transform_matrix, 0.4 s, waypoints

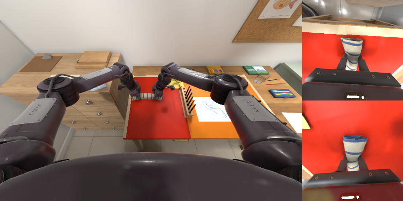R 600 -26 770, 9 28 -96, -100 -1 -9, 31. L 602 93 770, 9 -28 -96, 100 0 9, 32. Base. Head 0 56. Camera 128 0 1410, 56 0 -83, 0 -100 0
right matrix: 0.033 -0.996 0.088 0.600 -0.960 -0.007 0.278 -0.026 -0.276 -0.094 -0.956 0.770; gripper: 0.031
left matrix: 0.020 0.996 0.085 0.602 0.961 0.005 -0.278 0.093 -0.277 0.087 -0.957 0.770; gripper: 0.032
base: 0.000 0.000 0.000
head: 0.000 0.977

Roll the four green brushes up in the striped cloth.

right matrix: 0.044 -0.991 0.123 0.637 -0.960 -0.007 0.281 -0.025 -0.278 -0.130 -0.952 0.770; gripper: 0.029
left matrix: 0.031 0.992 0.123 0.640 0.962 0.003 -0.272 0.093 -0.270 0.127 -0.954 0.769; gripper: 0.030
head: -0.003 0.977
